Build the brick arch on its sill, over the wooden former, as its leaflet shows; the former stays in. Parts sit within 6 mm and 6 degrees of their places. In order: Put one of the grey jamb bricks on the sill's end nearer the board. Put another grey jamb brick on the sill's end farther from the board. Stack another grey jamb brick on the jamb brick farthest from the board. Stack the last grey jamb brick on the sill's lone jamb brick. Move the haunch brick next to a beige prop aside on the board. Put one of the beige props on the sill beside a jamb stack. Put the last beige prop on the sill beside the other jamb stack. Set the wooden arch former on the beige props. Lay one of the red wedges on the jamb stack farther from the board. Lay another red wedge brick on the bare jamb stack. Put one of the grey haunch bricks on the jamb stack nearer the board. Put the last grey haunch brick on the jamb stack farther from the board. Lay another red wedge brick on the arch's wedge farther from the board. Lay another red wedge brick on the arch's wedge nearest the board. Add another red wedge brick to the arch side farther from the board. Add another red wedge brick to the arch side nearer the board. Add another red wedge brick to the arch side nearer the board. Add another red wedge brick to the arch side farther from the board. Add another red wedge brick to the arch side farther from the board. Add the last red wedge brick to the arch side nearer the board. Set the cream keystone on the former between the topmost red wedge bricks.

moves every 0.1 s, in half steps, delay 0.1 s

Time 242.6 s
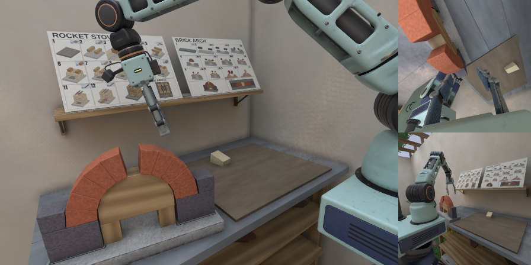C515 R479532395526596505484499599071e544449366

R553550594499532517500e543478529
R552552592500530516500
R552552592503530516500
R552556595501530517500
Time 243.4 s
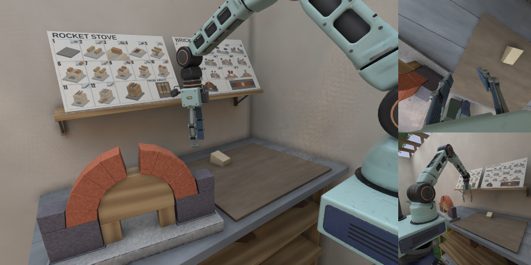C515 R500555433504600499529500596071e557446380

R547558596507530515500
R547558596507530515500
R546556595506528513500
R544556599506528510500
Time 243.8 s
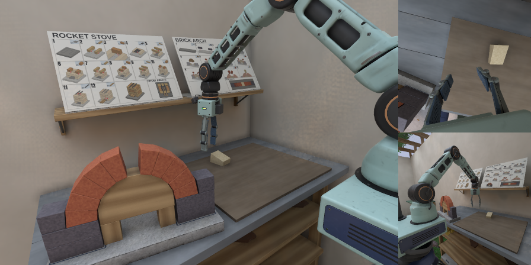C515 R512570457492600504553500585071e562453393

R540552600508528509500
R537548600506526508500
R530538585504520505500
R520528567504514502500
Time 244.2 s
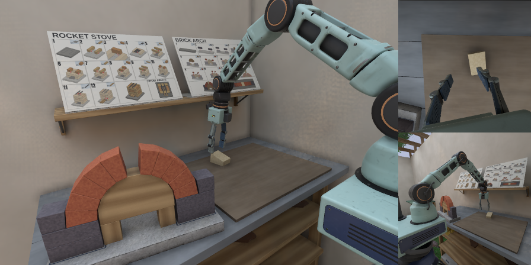C515 R521580478489599509568501574071e564464405

R510518546504508502500
R506514529503504500500
R503510519
R501508510502502499500
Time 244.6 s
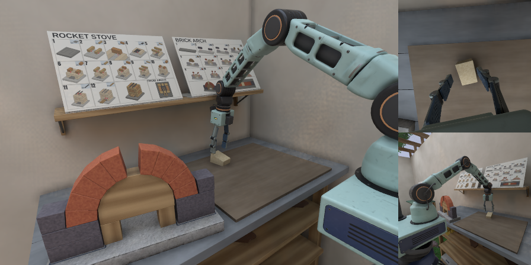C515 R523584485489599511571500571071e564469409

R501504504
hold
hold
R502518499
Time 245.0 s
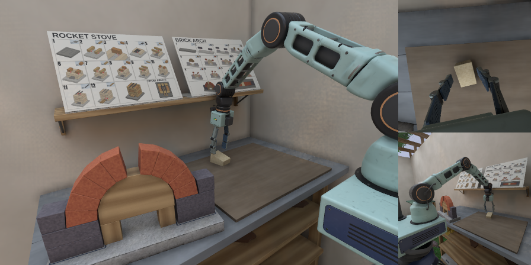C515 R523584486489599511571500570071e563470409

R503538497498500501500
R503550497
R503546500
R500534500
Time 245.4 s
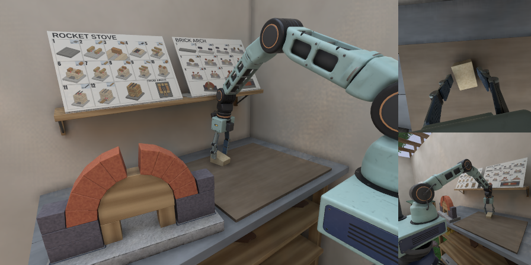C515 R523592486489599511571500570071e563473411

R498520501
hold
R499502498
R500500497500500500475
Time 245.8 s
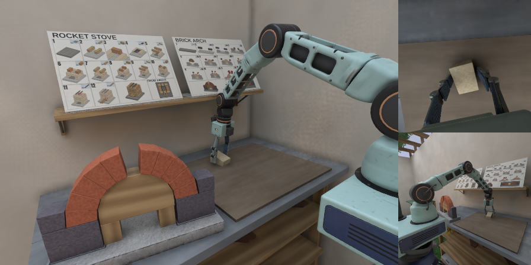C515 R523596486489599511571500570071e562476413

hold
hold
hold
hold
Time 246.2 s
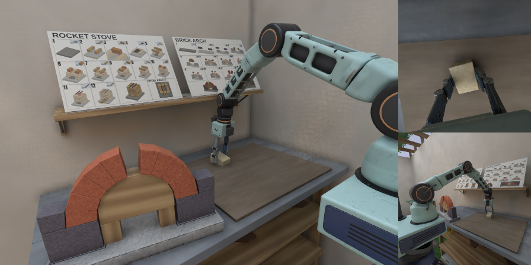C515 R523596485489599511571500570055e562476412

hold
hold
hold
R502480499
R505460493
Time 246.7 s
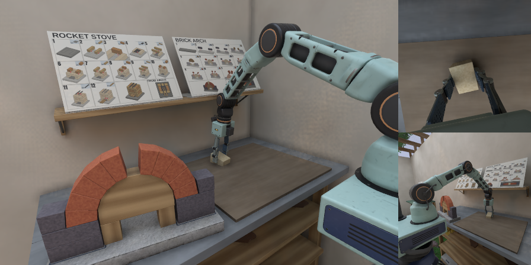C515 R523596485489599510571500570055e562476413

R504442481501496502500
R503440461500488500500
R499446430500474500500
R497460400500462500500
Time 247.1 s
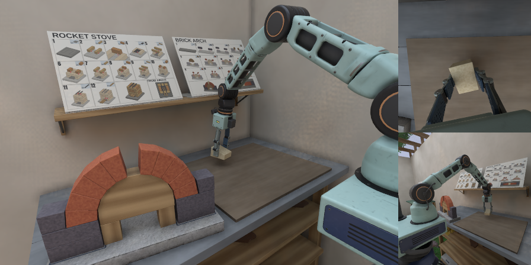C515 R524585479488599510566500575055e565467408

R496476383500452500500
R493490377499448498500
R493506377499448498500
R493518383499450498500
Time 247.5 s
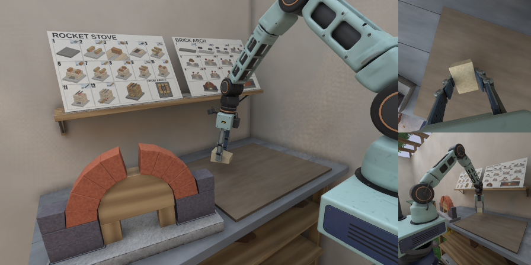C515 R522581453485599506535499594055e570452397

R493526401499458498500
R494530424499468498500
R497526450499480498500
R500520469499490498500
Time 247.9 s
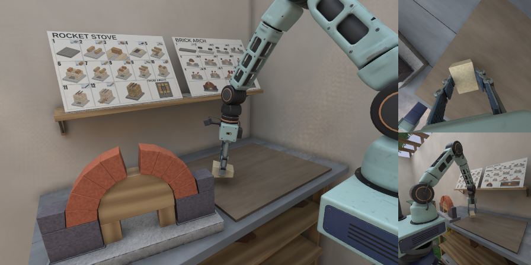C515 R521587433484599502507499600055e571448393

R499514483497496500500
R499510490498498501500
R500504497
hold
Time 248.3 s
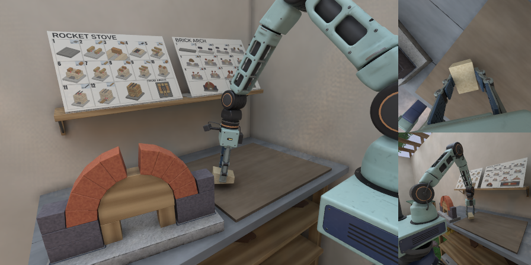C515 R521590430484599500503500600055e570449394

hold
R500510503499498498500
R500522506
R501524504500498500500
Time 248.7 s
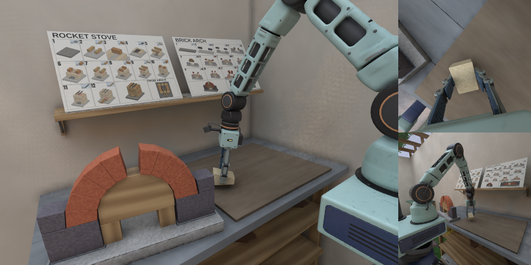C515 R520592431485599500502501600055e569451396

R501518502
R500510500
R500506500
R502502499
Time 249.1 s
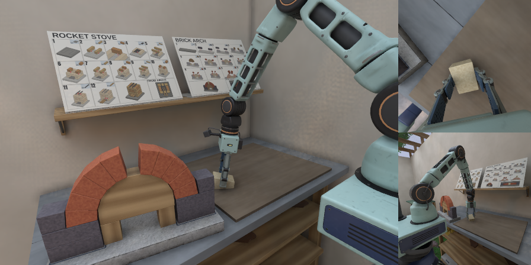C515 R520596431485599500502501600055e569453398

R502502499500500500516
hold
hold
hold
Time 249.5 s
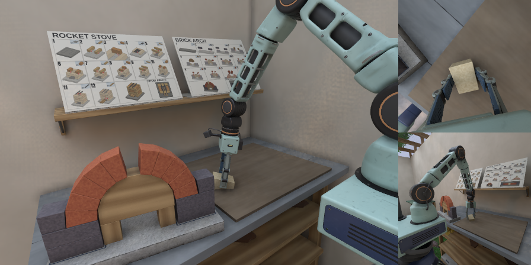C515 R521596431484599500502501600068e569453398

hold
hold
R500480500
R500460500
R500446500
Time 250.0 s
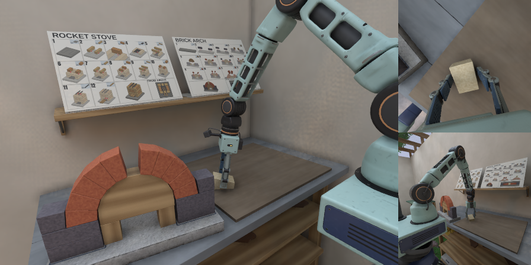C515 R521595431485599500502501600071e569452397

R497442500499500496500
R492448499499500483500
R485464497498500467500
R479478500500500453500
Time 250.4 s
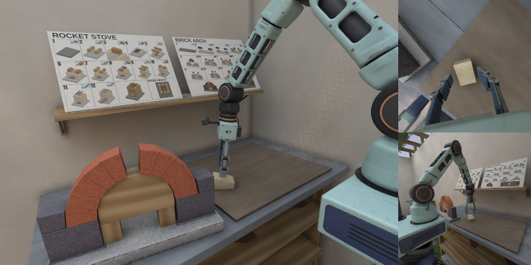C515 R520583431490599499502501600071e569447390

R479486500500500445500
R479494500501500442500
R480500501502500443500
R483506501502500453500
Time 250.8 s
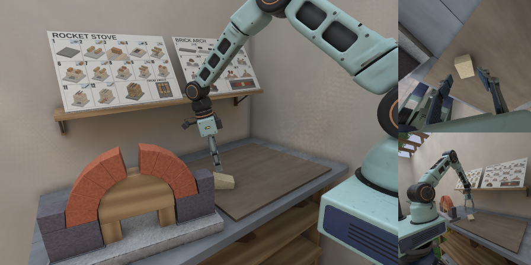C515 R516579431527596498502501600071e550456387

R487508500502500465500
R492510499499500474500
R494512500501498483500
R497510500502498490500
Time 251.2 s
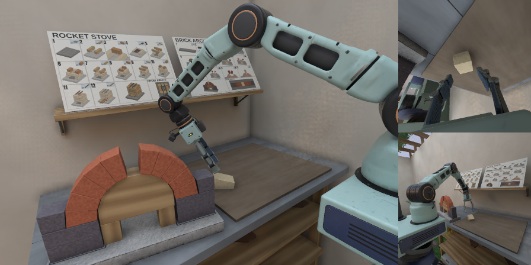C515 R513580431553585499502500600071e535473387

R496508498500500494500
R498506501
R500504500
hold
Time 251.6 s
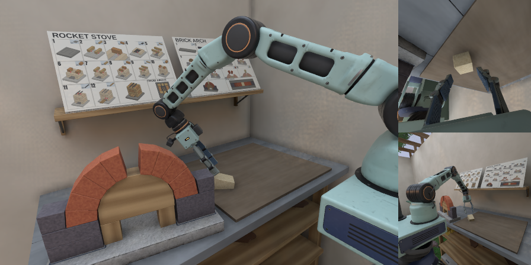C515 R512582431558582499502500600071e532477387

hold
R498522501498500501500
R500544503
R501556502
